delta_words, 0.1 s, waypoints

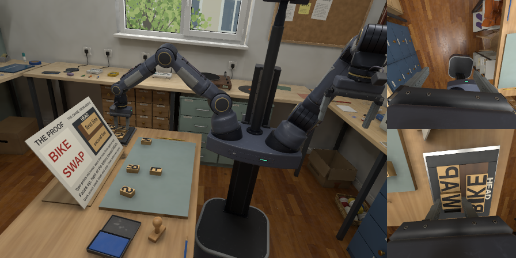R -347 615 1170, 0 100 0, -100 0 5, 49. L 463 252 628, 0 100 0, -96 0 28, 110. Base. Camera 667, 4 45 89, 100 -8 0

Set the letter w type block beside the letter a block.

R left 1 down 3 tipaway 0 close 3 L right 0 tipaway 0 B500500500
